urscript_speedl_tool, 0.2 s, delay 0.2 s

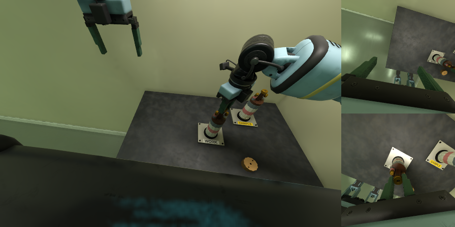R 212 339 292, 0 100 0, 85 0 53, 22. L -159 160 382, 0 100 0, 99 0 -13, 110. Base. Camera 555, 0 79 62, 100 0 0

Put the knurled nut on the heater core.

speedl(in_tool([0.000, 0.000, 0.000, 0.00, 0.00, 1.91]), a=5) # right
rq_move(255) # right
speedl(in_tool([0.000, 0.000, 0.000, 0.00, 0.00, 0.00]), a=5) # left
rq_move(0) # left
set_base([0.000, 0.000, 0.00])
